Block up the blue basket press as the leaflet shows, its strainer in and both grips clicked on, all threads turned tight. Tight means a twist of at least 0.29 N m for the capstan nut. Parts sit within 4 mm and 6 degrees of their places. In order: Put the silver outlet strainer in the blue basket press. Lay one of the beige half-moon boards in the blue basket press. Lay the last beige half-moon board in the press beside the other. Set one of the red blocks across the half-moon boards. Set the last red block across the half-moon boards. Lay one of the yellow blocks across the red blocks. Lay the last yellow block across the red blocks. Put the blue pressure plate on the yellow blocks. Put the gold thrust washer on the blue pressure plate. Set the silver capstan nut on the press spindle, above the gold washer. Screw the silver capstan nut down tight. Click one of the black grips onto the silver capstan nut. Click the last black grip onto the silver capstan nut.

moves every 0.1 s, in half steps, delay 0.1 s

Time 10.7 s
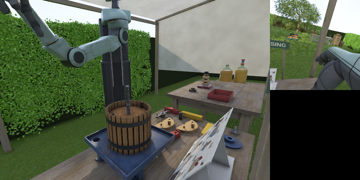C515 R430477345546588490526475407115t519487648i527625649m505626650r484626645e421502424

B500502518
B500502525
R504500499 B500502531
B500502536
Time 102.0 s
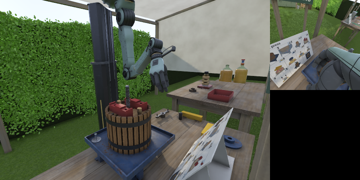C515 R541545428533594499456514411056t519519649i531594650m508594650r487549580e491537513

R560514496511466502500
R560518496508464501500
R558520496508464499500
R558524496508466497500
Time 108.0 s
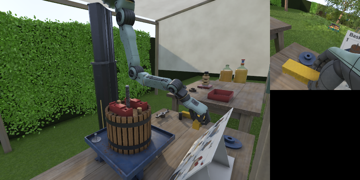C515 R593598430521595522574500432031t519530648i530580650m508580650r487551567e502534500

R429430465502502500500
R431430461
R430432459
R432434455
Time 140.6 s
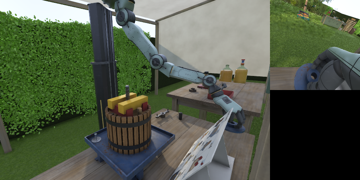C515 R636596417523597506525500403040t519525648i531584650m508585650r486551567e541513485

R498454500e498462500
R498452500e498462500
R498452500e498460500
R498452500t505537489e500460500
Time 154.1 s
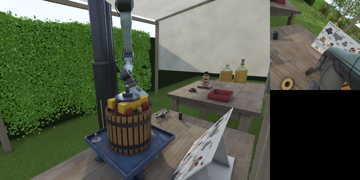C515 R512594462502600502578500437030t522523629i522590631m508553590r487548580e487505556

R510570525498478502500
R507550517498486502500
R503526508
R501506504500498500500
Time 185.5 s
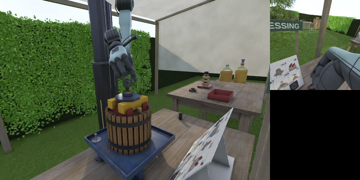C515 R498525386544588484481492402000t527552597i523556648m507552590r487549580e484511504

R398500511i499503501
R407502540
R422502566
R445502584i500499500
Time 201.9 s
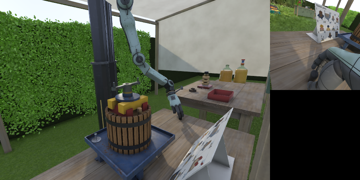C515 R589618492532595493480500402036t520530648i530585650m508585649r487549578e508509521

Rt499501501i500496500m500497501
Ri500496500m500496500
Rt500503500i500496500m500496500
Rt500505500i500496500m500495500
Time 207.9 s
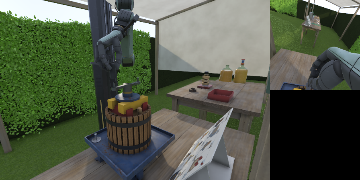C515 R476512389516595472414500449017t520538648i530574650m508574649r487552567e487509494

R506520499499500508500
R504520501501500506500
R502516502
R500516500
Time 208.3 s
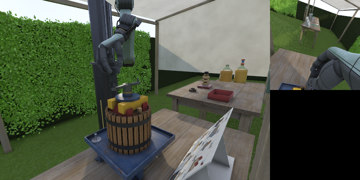C515 R477516389512595472414497450017t520538648i530574650m508574649r487552567e487509496

R500514500
R500508500
hold
hold
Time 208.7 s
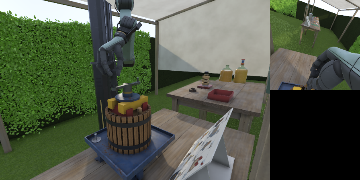C515 R477518389513595472414497450017t520538648i530574650m508574649r487552567e487510498

R500510500t503527490i498485495m500487494
R498522500t504536485i497481493m499483492
R498526502t504537484i497480492m499482491
R500526500t504538484i497480492m499481491
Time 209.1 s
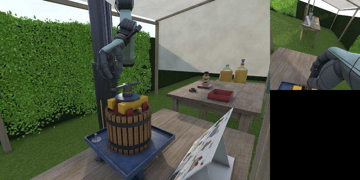C515 R477521389513595472414497450016t519538648i530574650m507574649r487552567e487510499

R500530502m500482492
R500538502t505538483i497481493
R500540500
hold
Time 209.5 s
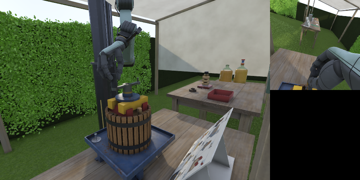C515 R477522389513595470414495450016t521539648i531574650m507574649r487552567e487510501

hold
R500524498
R500512498
R500504498
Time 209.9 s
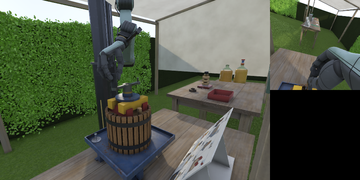C515 R477522389512595470414496450016t521539648i531574650m507574649r487552567e487510501

R498496498
R498494500
hold
hold
Rt502520493i498490497m500490496
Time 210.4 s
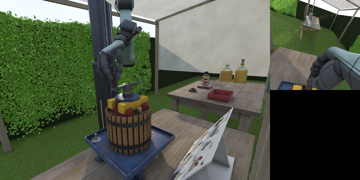C515 R477522389512595472414497450016t520539648i531574650m507574650r487552567e487510500

R498494500t500501500i500499500m500499500
Rt500499500i500501500m500501500
hold
Rt500501499i500501499m500501499
Rt500501500i500501500m500501500
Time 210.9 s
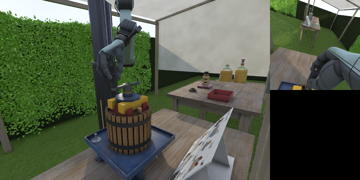C515 R476521389512595472413497450021t520535648i531576650m507575650r487552567e487510500

Rt500497499i500505500m500505500r500500501
Rt500492500i499509500m500509500r500498506
Rt500489500i499510500m501510500r500497508
Rt500492501i500506500r500497508
Rt500497500r500499506
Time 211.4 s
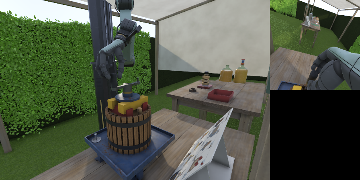C515 R476521389512595472413497450033t520531648i531583650m507582650r487550571e487510500

Rr500500504
R500488500t500501500
R500466500
R500446500r500500501
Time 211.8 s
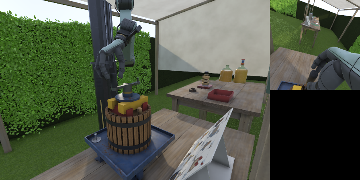C515 R476520389513595472414497450042t520526648i531587650m508587650r487548579e487510499

R500436500
R500442500
R500454500
R500470500
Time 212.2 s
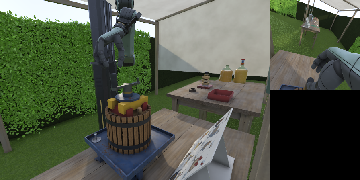C515 R476508389513595472414497450042t520526648i531587650m508587650r487548580e488508492

R500488500
hold
hold
R515480508502490502500t500496500i500504500m500504500
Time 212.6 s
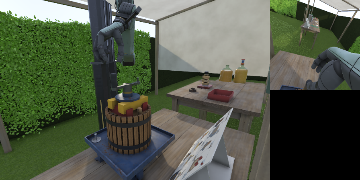C515 R476504389513595472414497450042t520526648i531587650m508587650r487548580e488507489

R535462516502480502500t500494500i500506500m500506500
R555466525503472504500
R570484533505466503500
R573500536505464503500
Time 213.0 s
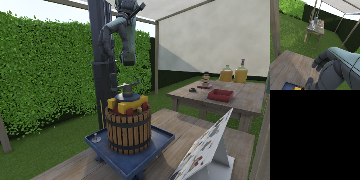C515 R482499392514596474419496442050t520522649i531591650m508591650r487548580e489507489

R568510533503462506500
R560518532503462506500
R556524531503464504500
R550530530503464504500
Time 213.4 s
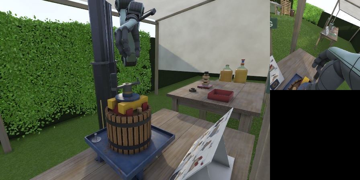C515 R499500401516597482441495419053t520520648i531593650m508592650r487548580e491509496

R546532531501464504500
R541536530499464506500
R537540528499464506500
R531542527501464506500
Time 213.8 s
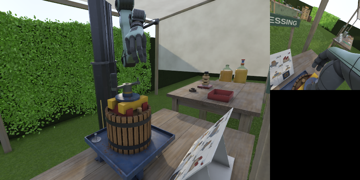C515 R509507407515598487466493406053t520520648i531593650m508592650r487548580e489511506

R527546528501464506500
R525548528499464506500
R521548529499464506500
R519550529499464508500
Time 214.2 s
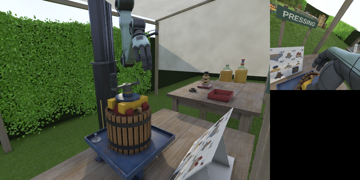C515 R516517414513599491494492401053t520520648i531593650m508592650r487548580e486512517

R517552528497464509500
R517554528497464509500
R515556528497466509500
R513558528497466509500
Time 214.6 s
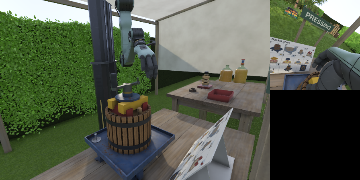C515 R519527419508599493519491402053t520520648i531593650m508592650r487548580e483512527

R511558529497464509500
R509560531497464509500
R509562531497466509500
R509566531498466511500
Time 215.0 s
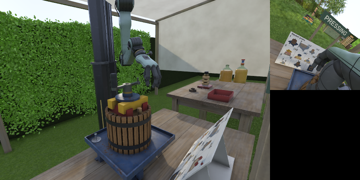C515 R522541427503600492548492413053t520520648i531593650m508592650r487548580e482511535

R509568531498464511500
R508570533497464509500
R508572533497466509500
R506576536495466509500
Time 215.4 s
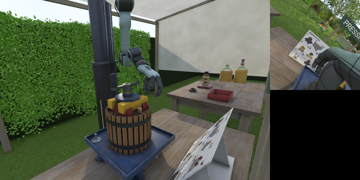C515 R523557434497599490571495429053t520520648i531593650m508592650r487548580e481510540

R506582537495464507500
R504586538497464507500
R504590536495464507500
R504592534495466505500
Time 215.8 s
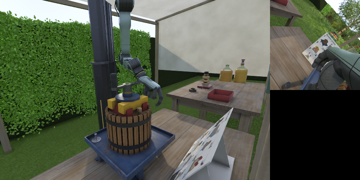C515 R525575441494599486587498451053t520520648i531593650m508592650r487548580e480509543

R503590532495468505500
R501574520496476503500
R500554510496484501500
R498528502498490500500
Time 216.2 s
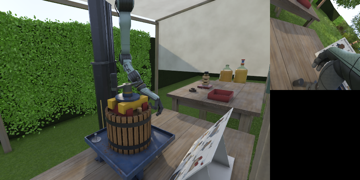C515 R525594448494598481596500472054t520520648i531593650m508592650r487548580e481509542

hold
hold
hold
R500520498
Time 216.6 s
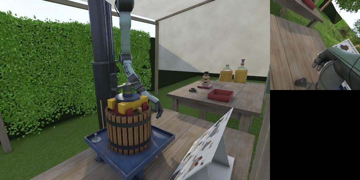C515 R525597448495598480597500477054t520520648i531593650m508592650r487548580e481510540

R499542496
R499554492
R499556492
R499554492
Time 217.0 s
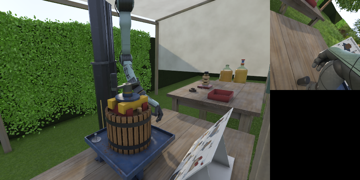C515 R525604447495598480597500477054t520520648i531593650m508592650r487548580e482510537

R497550492t500503500i500498500m500498500
R497540492t500506500i500495500m500495500
R497528494
R499514496t499500500i499500500m500499500
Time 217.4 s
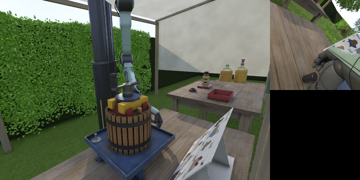C515 R525616445495598480597500477049t520523649i531591650m508590650r487548580e484511529

Rt500506499i499497499m500497499r500500499
Rt499500500i500499500m500499500r500500501
Rt500502500r500500499
Rt501509499i500495500m500495499r500500498
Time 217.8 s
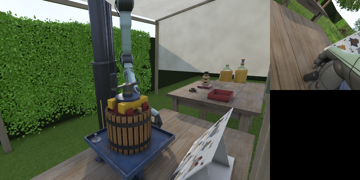C515 R524618445495598480597500477041t519527648i530587650m508587649r487548580e484512528

Rt500501500i500498500m500498500r500501500
Rt500503500i500496500m500496500r500500501
Rt499501501i500496500m500497501
Rm500496500
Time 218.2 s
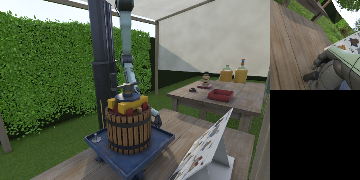C515 R524618445495598480597500477035t520530648i531584650m508584649r487549579e484512528

Rt500503500i500496500m500496500
Rt500504500i500496500m500495500
Rt500504500i500496500
Rt500504500i500496500m500495500
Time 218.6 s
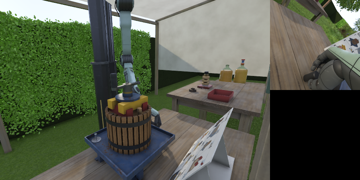C515 R524618445495598480597500477024t520535649i531578650m508578650r487548580e484512528

Rt500504500i500496500m500495500
Rt500499500i500496500m500501500
Ri500495500m500501500
Rt501510497i500497499m500495498r500500499
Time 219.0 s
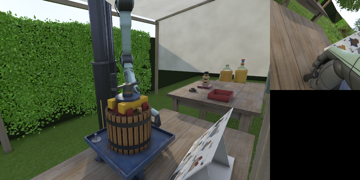C515 R524618445495598480597500477022t519535649i531574650m508576650r487548580e484512528

Rt502521494i499494497m499490496r500500496
Rt502518495i499496498m499492497
Rt501517495i499494498m500492497r500500496
Rt501517495i499492498m500491497r500500497
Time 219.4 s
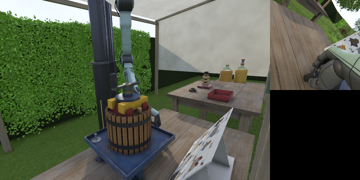C515 R524618445495598480597500477018t520538648i531574650m508575650r487549576e484512528

Rr500500497
Rr500500497
Rt502518494r500501497
R500496500t502519494i498492497m500490496r500501497
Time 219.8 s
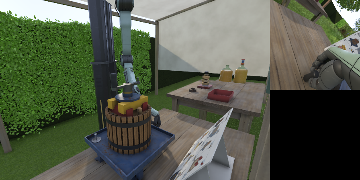C515 R524618445495598480597500477018t520538648i531574650m508575650r487549572e484512528

R500474500500502500500r500501497
R500446498500506500500i498491497r500501497
R500422498500508500500t502519494
R497406494500510500500t502522493i498490497m499488495r500502499
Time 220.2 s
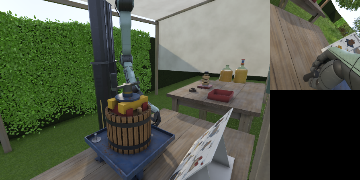C515 R524610445494598480597500474017t520538648i531574649m509575650r487550568e483511532

R497398492502512500500t502524492i498489496
R496398488502514502500
R496400487502516502500m499487494
R496400487502516500500
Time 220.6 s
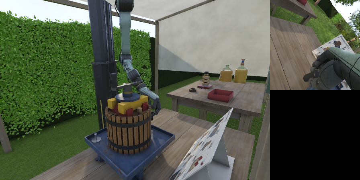C515 R523588443492598481594501465017t520538648i531574649m508575650r487552568e481510541

R494400487500516500500
R493398483500516502500
R493400481502516502500
R492400479502516500500
